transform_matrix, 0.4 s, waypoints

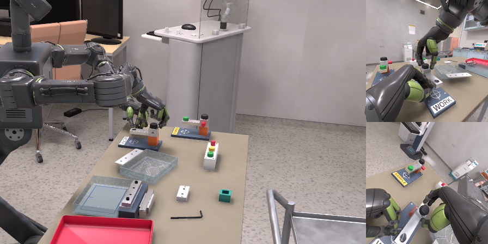R 483 -24 94, -1 1 -100, 100 -1 -1, 39, tips 12 20 124, 24 74 125, 6 75 126, -10 41 60, -22 40 54. L 417 29 50, -7 -76 -64, -84 39 -38, 0, tips 15 -41 124, 24 -50 125, 6 -50 125, -10 -41 60, -21 -40 55. Base. Camera 392 -1674 759, 11 92 -37, 99 -10 5
right matrix: 0.012 1.000 -0.009 0.483 1.000 -0.012 0.005 -0.024 0.005 -0.009 -1.000 0.094; gripper: 0.039; thumb: 0.012 0.020 0.124; index: 0.024 0.074 0.125; middle: 0.006 0.075 0.126; ring: -0.010 0.041 0.060; little: -0.022 0.040 0.054
left matrix: -0.542 -0.838 -0.069 0.417 -0.511 0.393 -0.765 0.029 0.668 -0.379 -0.641 0.050; gripper: 0.000; thumb: 0.015 -0.041 0.124; index: 0.024 -0.050 0.125; middle: 0.006 -0.050 0.125; ring: -0.010 -0.041 0.060; little: -0.021 -0.040 0.055
base: 0.000 0.000 0.000

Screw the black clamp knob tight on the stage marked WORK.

right matrix: -0.032 0.999 -0.002 0.483 0.999 0.032 0.004 -0.024 0.004 -0.002 -1.000 0.095; thumb: 0.015 0.020 0.124; index: 0.024 0.074 0.126; middle: 0.006 0.074 0.126; ring: -0.010 0.040 0.066; little: -0.021 0.039 0.057
left matrix: -0.547 -0.834 -0.074 0.417 -0.501 0.397 -0.769 0.027 0.671 -0.383 -0.635 0.048; thumb: 0.015 -0.045 0.123; index: 0.023 -0.048 0.124; middle: 0.006 -0.048 0.124
base: 0.000 0.000 0.001
